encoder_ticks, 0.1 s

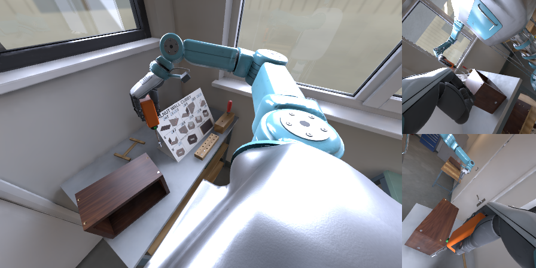R joints 94 75 -81 106 118 -62 -38, 440 -285 1188, 7 12 -99, 43 89 14, 38, tips 12 12 128, 23 65 129, 3 64 135. L joints 75 52 -76 71 137 -80 -101, 481 246 1088, 9 -36 -93, 32 89 -32, 0, tips 21 -44 81, 17 -48 124, 6 -43 74. Torso joints 418. Base. Head -57 46. Camera 79 -68 1476, 38 -59 -71, -84 -54 0
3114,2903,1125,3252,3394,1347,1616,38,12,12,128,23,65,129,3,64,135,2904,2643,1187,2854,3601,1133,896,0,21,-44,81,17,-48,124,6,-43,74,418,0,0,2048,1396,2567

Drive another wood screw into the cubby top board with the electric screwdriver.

3117,2822,1129,3243,3352,1369,1686,23,12,28,128,22,56,127,4,51,131,2904,2643,1187,2855,3601,1134,896,0,22,-45,81,17,-47,125,7,-44,74,418,0,0,2048,1397,2567
